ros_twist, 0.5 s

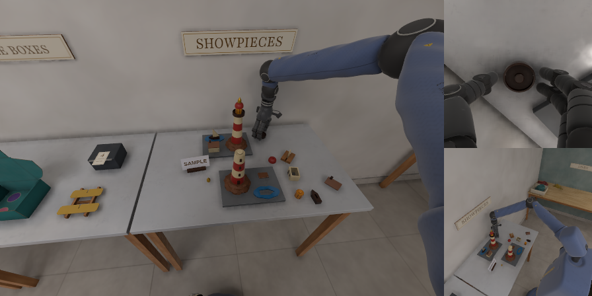R 930 -187 27, -1 0 -100, -83 56 0, 70, tips 0 -47 177, 15 46 178, -15 45 178. Base. Camera 141 0 650, 72 4 -69, 5 -100 0

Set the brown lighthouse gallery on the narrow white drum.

twist: {linear: {x: 0.000, y: 0.000, z: -0.004}, angular: {x: 0.00, y: 0.00, z: 0.00}}
gripper: {position: 0.055}
thumb: {thumb_x: 0.000, thumb_y: 0.008, thumb_z: 0.000}
index: {index_x: 0.000, index_y: -0.008, index_z: 0.000}
middle: {middle_x: 0.000, middle_y: -0.008, middle_z: 0.000}
cmd_vel: {linear: {x: 0.000, y: 0.000}, angular: {z: 0.000}}
